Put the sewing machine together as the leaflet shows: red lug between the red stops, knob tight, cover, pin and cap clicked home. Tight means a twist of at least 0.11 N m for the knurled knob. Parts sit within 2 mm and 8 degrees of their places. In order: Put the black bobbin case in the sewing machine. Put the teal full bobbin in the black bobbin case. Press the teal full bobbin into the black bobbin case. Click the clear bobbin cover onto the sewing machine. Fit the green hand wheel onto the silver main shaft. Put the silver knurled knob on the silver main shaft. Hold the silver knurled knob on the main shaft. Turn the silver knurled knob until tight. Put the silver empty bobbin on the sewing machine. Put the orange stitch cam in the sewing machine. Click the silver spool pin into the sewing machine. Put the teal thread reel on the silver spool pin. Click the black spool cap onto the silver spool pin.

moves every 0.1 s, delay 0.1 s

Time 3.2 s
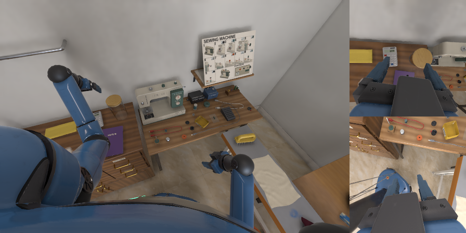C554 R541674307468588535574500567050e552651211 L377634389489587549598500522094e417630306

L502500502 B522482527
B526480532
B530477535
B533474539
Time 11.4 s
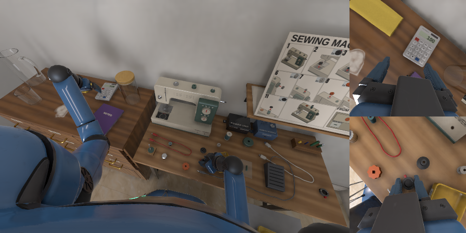C554 R537685309469588535576500565035e554650210 L376634389489587549598500522094e417630305

R500500500500500500497
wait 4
R499489501500501500500
R496480505500504500500
R486479518500513500500
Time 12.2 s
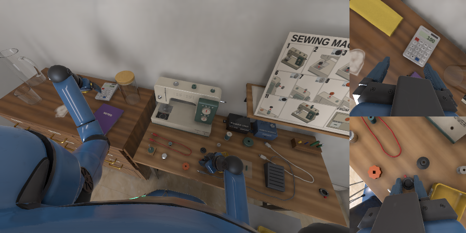C554 R537685309469588535576500565033e554650211 L376634389489587549598500522094e417630305

R476482530500521500500
R470485538500525500500
R467488540500526500500
R466488540500525500500
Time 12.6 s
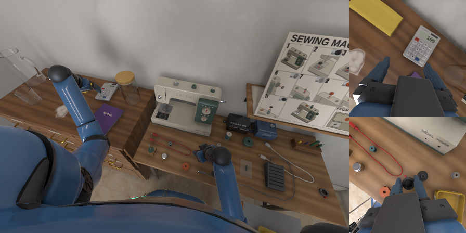C554 R529676319478588541589500546033e556653224 L376634389489587549598500522094e416630305

R466487540500523501500
R467488539500520501500
R467488539500517500500
R466488539501514500500
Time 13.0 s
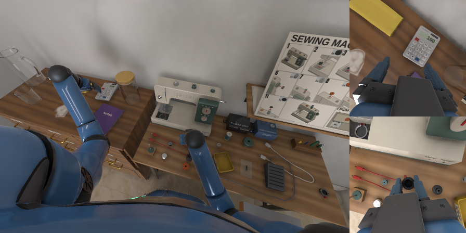C554 R512671338496589546600500508033e548652246 L376634389489587549598500522094e417630305

R465489538501514501500
R464491537500515501500
R464492537500516500500
R464494537500518500500
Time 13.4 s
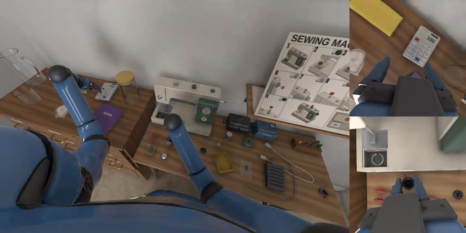C554 R497666355507588546599500485033e533644266 L376634389489587549598500522094e417630305

R465496537500520501500
R470499535500518501500
R476502533500515500500
R487505527500510500500
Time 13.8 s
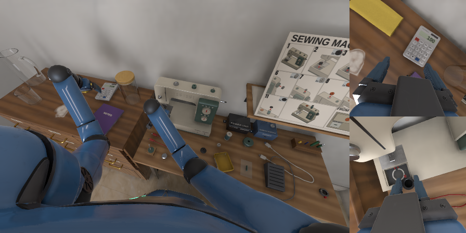C554 R482665371520589542591500458033e517628283 L376634389489587549598500522094e417630305

R497507520501504501500
R502507511
hold
hold
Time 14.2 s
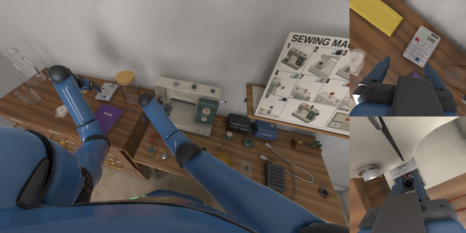C554 R478667380524588540586500449033e511617292 L376634389489587549598500522094e417630305

hold
R501508500505500499500
R501516499509501497500
R500517498508501497500
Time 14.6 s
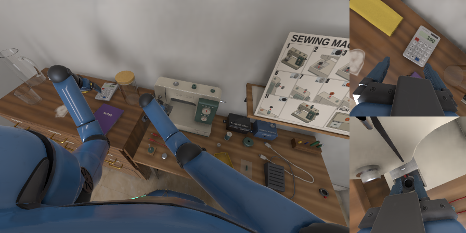C554 R478667380524588542586501450033e512619291 L376634389489587549598500522094e417630305

R499512499505501499500
R499507498
R500503498
hold
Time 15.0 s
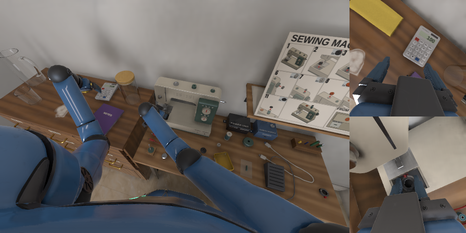C554 R478674380527583550586503448033e512622288 L376634389489587549598500522094e417630305

R500500499499500500500
R500500500498500500500
R500500500497500501500
hold
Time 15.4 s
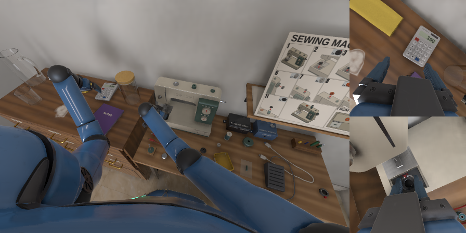C554 R478675379527583549586503448033e511621288 L376634389489587549598500522094e417630305

R500500500498500501500
R500500500498500500500
R500500500498500500500
R500500500498500501500
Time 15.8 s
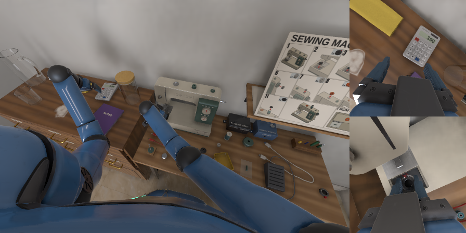C554 R478675379526585546586502448033e511620289 L376634389489587549598500522094e417630305

R501501500498500501500
R500500500498500501500
R500500500498500501500
R500500500498500500500
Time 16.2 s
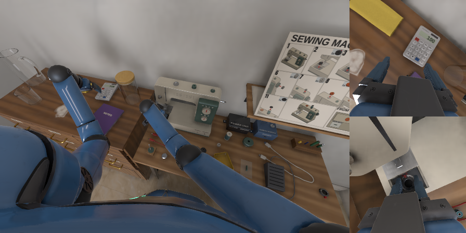C554 R478675379525587543586501448033e511619290 L376634389489587549598500522094e417630305

R500500500498500500500
R500501501498500501500
R501502501
hold
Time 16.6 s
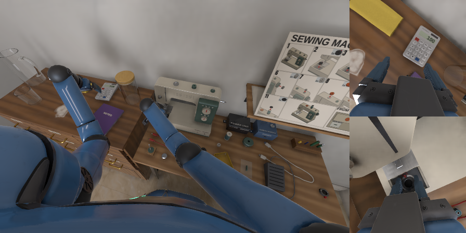C554 R478675380524588540586500448033e511617292 L376634389489587549598500522094e417630305

hold
R501502500500500500511
hold
hold
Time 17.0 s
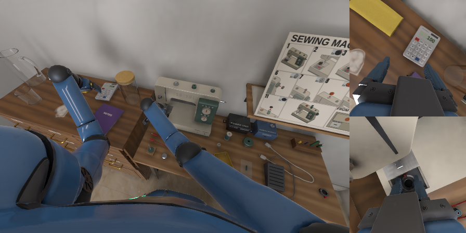C554 R478675380524588540586500448035e511617292 L376634389489587549598500522094e417630305

hold
R500497498 L505502497500502500460
R499488495 L513506492500504500460
R498477492 L523511487500507500460
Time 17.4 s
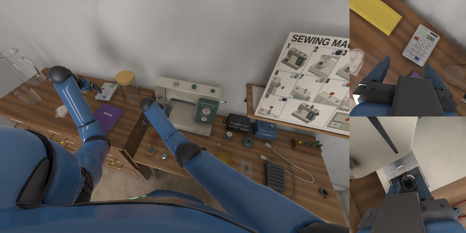C554 R478674379524588540586500448044e511617292 L378635388490587549598500520094e417631305

R500471487 L533516481499510500500
R512475482 L540518479499511500460
R532488477500500499500 L545517479500510500463
R546498475 L548515480500509500500
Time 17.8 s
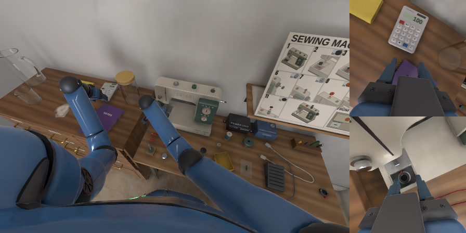C554 R482664373524588540586501448044e514623287 L393642380497587549600500506051e424638297

R550500474 L550512482499507500500
R550500474 L551509484499504500500
R549501474 L551507486
R549501473 L551504489
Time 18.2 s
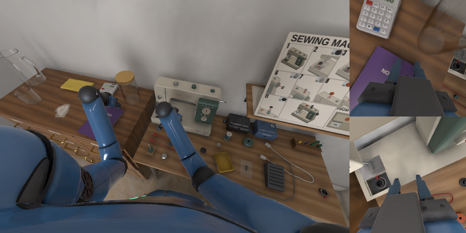C554 R503663362524588541586501449044e527638276 L415647373500587549600501497036e435646287

R549501473 L551501491500499499500
R550501474501500499500 L552500490500498499500
R550500474 L552501489
R549500473500501499500 L551504487
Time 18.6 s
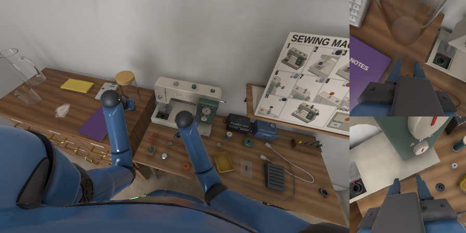C554 R524664351524588542586501449044e539647263 L438647368500587549600500499036e444649281

R549500474 L549508483500502500500
R549501474 L547511479500505500500
R549501473 L545514476500507499500
R548500474 L542518473499509499500
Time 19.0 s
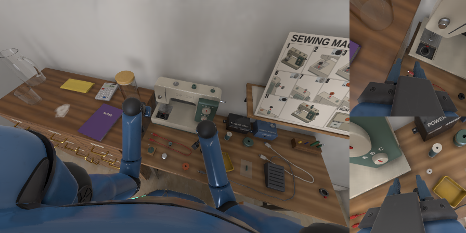C554 R546664339524588541586501448044e549651250 L459651361502587549600501495036e450651273

R548500474501500499500 L539521470499512500500
R548500474 L537524468499514500500
R548500474 L534526466499515499500
R548500473 L531525467500515499500
